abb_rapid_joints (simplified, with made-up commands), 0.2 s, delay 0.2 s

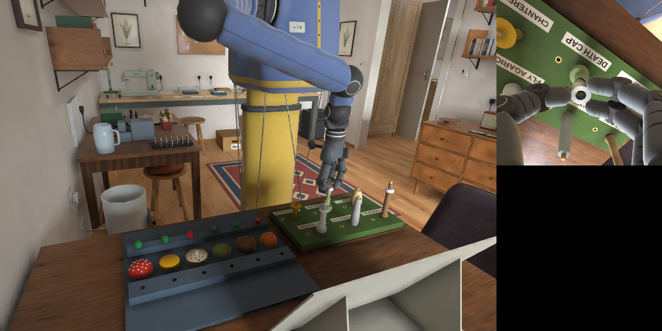R joints 81 35 -111 117 -68 -18 49, 572 -123 863, -1 3 -100, -50 86 3, 17, tips 0 -21 158, 15 18 160, -15 18 160. Torso joints 854. Base. Camera 1310 -721 1293, -86 35 -36, 37 93 3
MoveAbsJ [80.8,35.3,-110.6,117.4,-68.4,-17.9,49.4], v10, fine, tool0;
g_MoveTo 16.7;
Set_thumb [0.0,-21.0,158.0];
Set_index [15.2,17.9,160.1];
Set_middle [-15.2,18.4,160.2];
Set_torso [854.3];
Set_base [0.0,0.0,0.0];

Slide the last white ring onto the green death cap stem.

MoveAbsJ [80.5,35.1,-110.7,117.1,-68.3,-18.1,49.3], v10, fine, tool0;
g_MoveTo 2.0;
Set_thumb [0.0,-18.9,157.1];
Set_index [15.2,15.8,159.0];
Set_middle [-15.2,16.4,159.2];
Set_base [0.0,-0.2,0.0];
